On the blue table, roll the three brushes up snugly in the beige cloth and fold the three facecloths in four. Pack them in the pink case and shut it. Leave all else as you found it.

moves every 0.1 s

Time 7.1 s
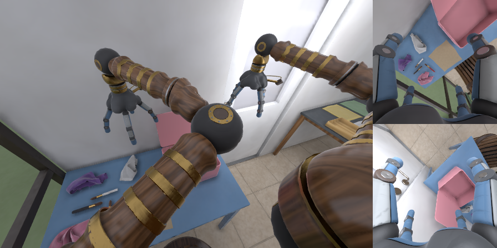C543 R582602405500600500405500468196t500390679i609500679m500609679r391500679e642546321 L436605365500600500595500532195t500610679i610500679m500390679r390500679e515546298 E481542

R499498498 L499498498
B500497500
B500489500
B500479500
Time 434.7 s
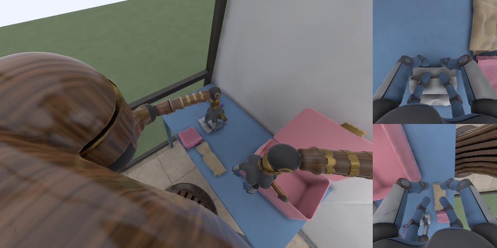C558 R570663279500600500405500531045t500468679i532500679m500532678r468500679e659552246 L553709373515594469468475409040t500530679i530500679m500471679r471500679e446639354 E535558

hold
hold
R497499511502500501500t500496500i504500500m500504500r496500500 L500485499r499499501e500495506
R496499524503500501500 L500471499e499491510
R496500530503500501500r497500500 L500468501501502500500e500489511
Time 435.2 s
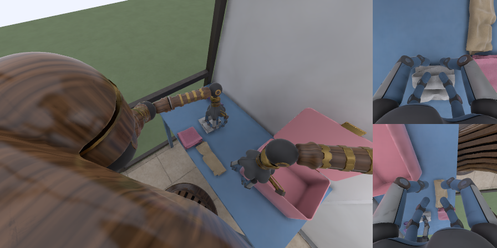C558 R569663285499600502405499531050t500465679i534500679m500534678r465500679e659552248 L553703374516594470468476408040t500530679i530500679m500470679r470499679e445637356 E535558

R495500531503500502500 L499472503502504500500r501501500e503488511
R495500530503500502500 L497477511505508501500
R496500530503500501500 L495481518507512502500
R496501530503500501500 L495484521508514502500
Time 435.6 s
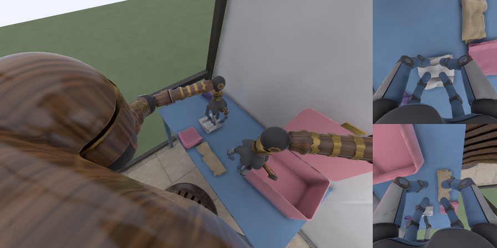C558 R567664300497600506405495531052t500464679i536500679m500536678r464500679e656554253 L552693380510597476455483412040t500530679i530500679m500470679r470500679e446630362 E535558

R496501530503500501500 L495484521509514502500
R496500530504500502500 L494484521509514502500
R496500530504500502500 L494484521508514501500
R496500529504500501500e494505512 L494484520508514501500
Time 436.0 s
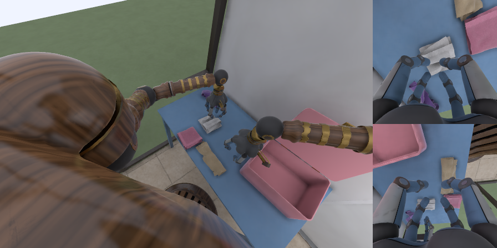C558 R565665314494599510405491531052t500464679i536500679m500536678r464500679e654557258 L549687390504599487437492422040t500530679i530500679m500470679r470500679e446622368 E535558

R496501529504500501500 L494484520509513502500e502480513
R498505528504500502500 L494485521509513502500e502479513
R500510527506500503500 L495485521508514502500
R501513526507500503500 L496488520505515501500
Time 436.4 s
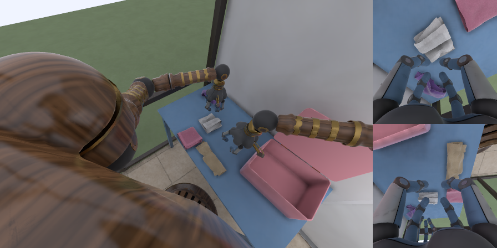C558 R565669327491598517406486530052t500464679i536500679m500536678r464500679e652560262 L547681400500600499422499437040t500530679i530500679m500470679r470500679e446613373 E535558

R502513525507500503500 L496491520502515500500
R501513526507500503500 L496493520501515500500
R501513526507500503500 L497493520500516500500
R501513526507500503500 L497493520500516500500
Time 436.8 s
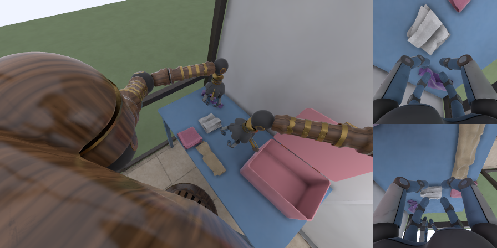C558 R565674338487596524406480528052t500464679i536500679m500536678r464500679e651569262 L545679408500600500411499455040t500530679i530500679m500470679r470500679e446607376 E535558

R501513525507500503500e497519502 L497493520500516500500e505486506
R501513525507500503500 L497493519500516500500e505486506
R500513526507500503500 L497493520501516499500
R499515525506500503500 L496493520501516500500
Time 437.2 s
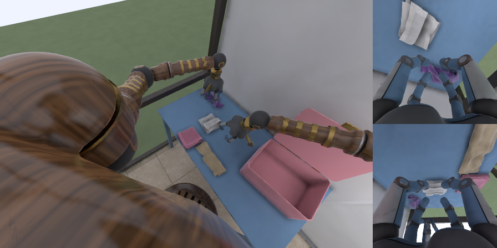C558 R565682352482592534407473526052t500464679i536500679m500536678r464500679e650576263 L544676419500600500402500482040t500530679i530500679m500470679r470500679e447601379 E535558

R499517523506500503500 L496493521501516500500
R498519521506500503500 L497493520500516500500
R496520520506500503500 L497493519500516500500
R495521520505500502500 L497492520501516500500
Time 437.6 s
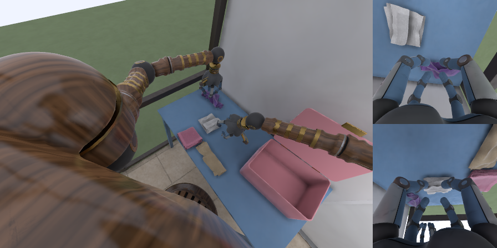C558 R564691363478589541408467523052t500464679i536500679m500536678r464500679e647586264 L542674428500600500400500507040t500530679i530500679m500470679r470500679e449597381 E535558

R495521519505501502500e488524506 L497493518501515500500
R496521519506501502500e488524505 L498495510500509500500
R496519518505500502500e488523504
R497511510503500502500e491516503
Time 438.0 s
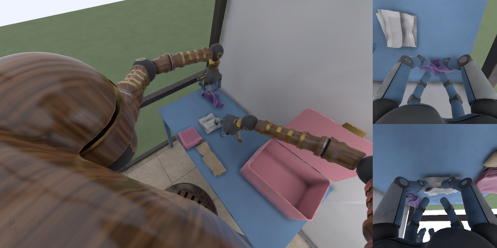C558 R562700371476586546409463521052t500464679i536500679m500536678r464500679e642595266 L542673432500600499402500518040t500530679i530500679m500470679r470500679e450594381 E535558

R500502502
hold
hold
hold
hold
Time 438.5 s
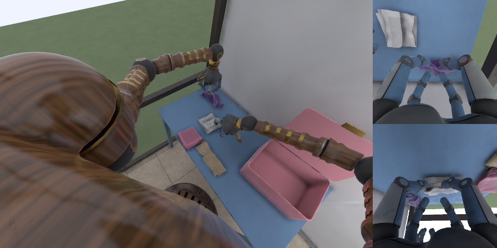C558 R562701372475585547410462521052t500464679i536500679m500536678r464500679e641597266 L542673433500600500402500518040t500530679i530500679m500470679r470500679e450594382 E535558

R499499499502499501500t500495500i506500500m500506500r494500500
R498501499503499501500t500489500i511500500m500512500r488500500
R497501498503499501500t500485500i516500500m500516500r484500500
R497501498503499502500t500483500i518500500m500518500r483500500
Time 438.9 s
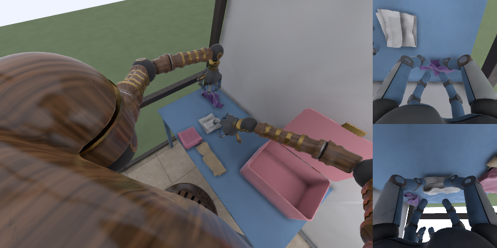C558 R561701372474583549410461519068t500456679i543500679m500543678r456500679e641599264 L542673432500600500402500518040t500530679i530500679m500470679r470500679e450594381 E535558

R498501499503499502500t500483500i518500500m500518500r482500500
R498501499503499502500t500485500i516500500m500516500r484500500
R498502498503499502500
R497502498503498501500
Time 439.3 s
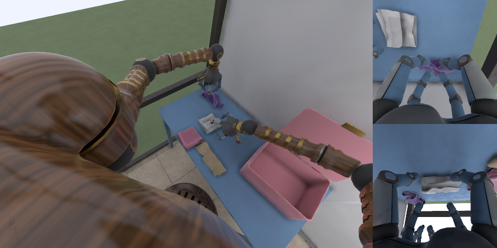C558 R560703372470580552411457515112t500434679i566500679m500566679r435500679e642602262 L542673432500600500402500518040t500530679i530500679m500470679r470500679e450594381 E535558

R497501499503498501500
R498501499503499502500
R498502498503499502500
R498502498503499502500
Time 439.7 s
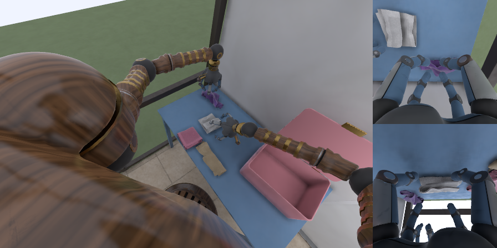C558 R559704372468577554412455512115t500433679i567500679m500567679r433500679e642605260 L542673432500600500402500518040t500530679i530500679m500470679r470500679e450594381 E535558

R497501499503499502500
R498501499503499501500
R499500498502499501500
R499499498
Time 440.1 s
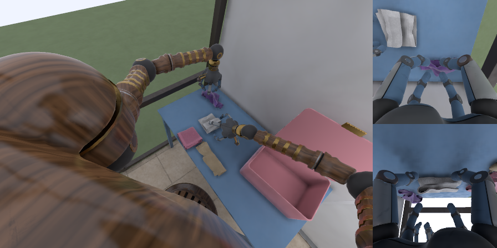C558 R558705373465574557412452508115t500433679i567500679m500567679r433500679e641608257 L542673433500600500402500518040t500530679i530500679m500470679r470500679e450594382 E535558

hold
hold
R498498502499497501500
R496497506499495501500
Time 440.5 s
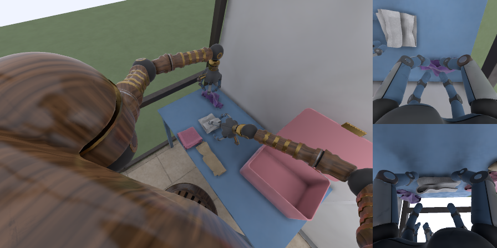C558 R557705374463574555413452506115t500433679i567500679m500567679r433500679e641606260 L542673433500600500402500518040t500530679i530500679m500470679r470500679e450594382 E535558

R496497508499494502500
R496497508499494502500
R497495509499495501500
R496496507499496501500
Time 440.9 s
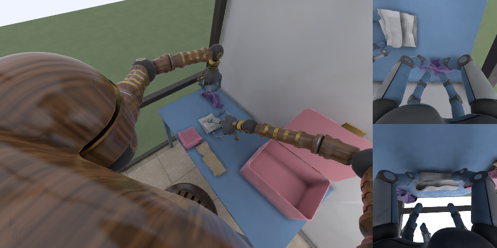C558 R555704378457574551414450500115t500433679i567500679m500567679r433500679e639594271 L542673432500600500402500518040t500530679i530500679m500470679r470500679e450594381 E535558

R495497507
R494497507
R494496505
R495494504
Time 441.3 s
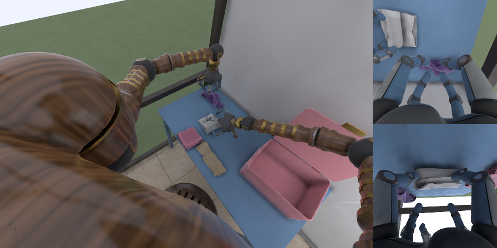C558 R553703381456574551414449499115t500433679i567500679m500567679r433500679e636589277 L542673432500600500402500518040t500530679i530500679m500470679r470500679e450594381 E535558

R496492504
R496491503
R496490502
R496490502e493490511
